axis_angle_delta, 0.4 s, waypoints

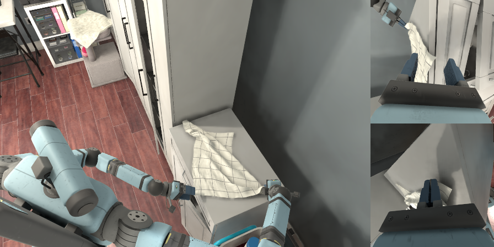R 545 -700 910, 53 26 -81, -73 -35 -59, 2. L 373 -356 887, 36 -86 -37, -14 34 -93, 60. Camera -128 -565 2162, 55 25 -79, 40 -92 -1

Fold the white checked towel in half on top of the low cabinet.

right position: 0.0 0.0 0.0; rotation: 0.18 0.83 -0.52 0.1; gripper: 0.0
left position: 1.3 -2.6 -0.2; rotation: 0.16 0.26 0.95 1.2; gripper: 4.0
